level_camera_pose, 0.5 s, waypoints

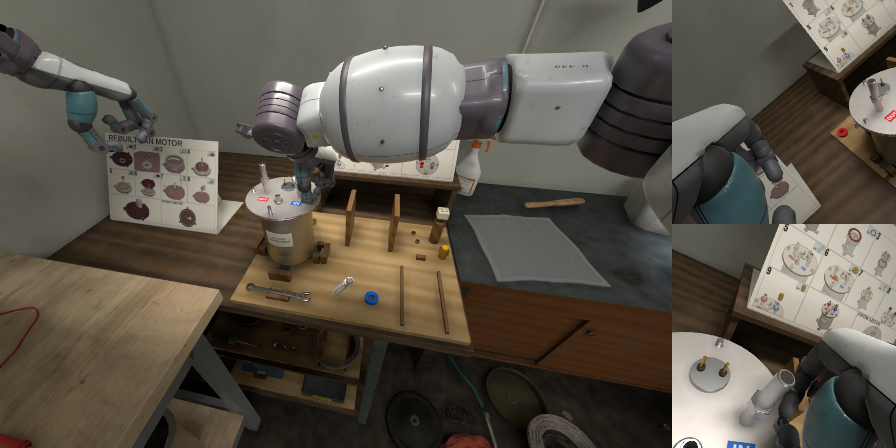R -45 351 525, -1 100 1, 52 0 85, 1, tips 21 40 134, 28 67 136, 9 56 79. L -413 208 492, -1 100 0, -38 0 -92, 16, tips 24 -33 133, 26 -83 135, 8 -55 93. Base. Head 11 40. Camera 577, 0 64 77, 100 0 0
R489588381499600501552500585001t500500500i500500500m500500500 L397552373499600500462500408016t500500500i500500500m500500500 B500500500 E500500

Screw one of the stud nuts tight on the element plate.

R489588381499600501564500577000t507517491i502485491 L397552373499600500462500408015t500499499
